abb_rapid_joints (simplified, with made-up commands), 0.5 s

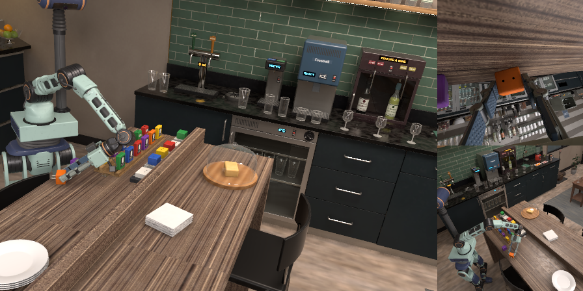R joints -9 60 15 69 -49 98 -33, 543 -26 37, -30 -76 -58, 93 -37 1, 47. Torso joints 451. Base. Camera 2030 -442 842, -73 57 -39, 57 81 12
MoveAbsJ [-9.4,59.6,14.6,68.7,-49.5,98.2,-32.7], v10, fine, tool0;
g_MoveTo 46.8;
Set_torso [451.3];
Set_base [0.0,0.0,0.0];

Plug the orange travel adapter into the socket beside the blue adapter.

MoveAbsJ [-8.8,57.2,15.6,69.9,-49.4,98.2,-32.5], v20, fine, tool0;
g_MoveTo 37.6;
Set_base [0.0,0.1,0.0];
